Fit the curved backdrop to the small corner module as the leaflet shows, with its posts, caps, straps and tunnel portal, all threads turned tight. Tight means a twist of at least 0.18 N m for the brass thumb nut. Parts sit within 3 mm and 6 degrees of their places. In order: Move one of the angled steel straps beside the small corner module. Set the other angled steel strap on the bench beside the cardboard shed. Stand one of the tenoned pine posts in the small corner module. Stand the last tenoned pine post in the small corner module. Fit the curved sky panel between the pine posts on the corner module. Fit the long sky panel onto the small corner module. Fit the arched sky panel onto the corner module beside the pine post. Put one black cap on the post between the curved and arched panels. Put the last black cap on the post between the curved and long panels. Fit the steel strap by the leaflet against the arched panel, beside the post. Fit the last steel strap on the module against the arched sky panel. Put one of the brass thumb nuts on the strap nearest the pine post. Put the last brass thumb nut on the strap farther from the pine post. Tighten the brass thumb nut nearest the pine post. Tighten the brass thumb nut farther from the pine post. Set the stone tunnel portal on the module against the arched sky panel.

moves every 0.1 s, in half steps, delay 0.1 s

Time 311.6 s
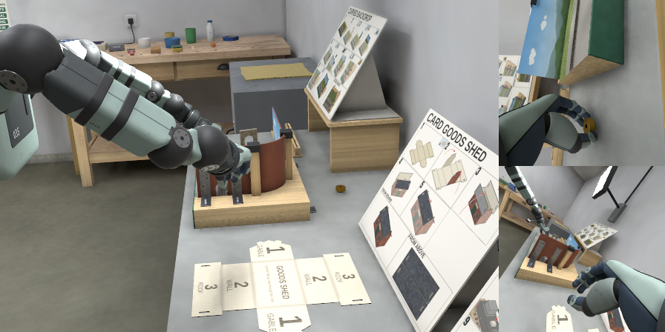C520 R484597498491589544550466579012t513527604i520551605m505552605r492534555e423526437 L467642673526590534411508545019t512477604i520444605m505446606r492466551e379559653

hold
Lr500500498
hold
L497496497
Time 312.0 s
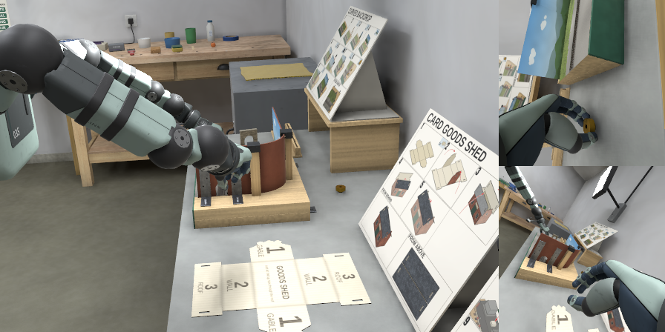C520 R484597498491589544550466579012t513527604i520551605m505552605r492534555e423526437 L467642673526590534411508545019t512478604i520445605m505447606r492466549e379559653

Lr500499498
L499496498
hold
hold
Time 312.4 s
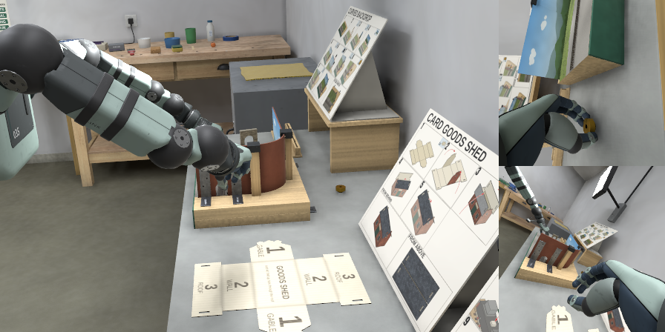C520 R484597498491589544550466579012t513527604i520551605m505552605r492534555e423526437 L467642673526590534411508545019t512478604i520445605m505447606r492465547e379559653

L497470499r500499499
L497442493
L501432465
L506438435
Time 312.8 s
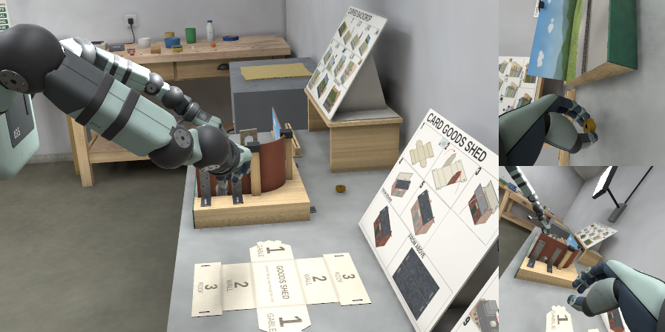C520 R484597498491589544550466579012t513527604i520551605m505552605r492534555e423526437 L467633670526590534411508545019t512478604i520445605m505447606r492464547e373556654

L511446411
L514456401e503494501
L515458399e513494499
L512460398
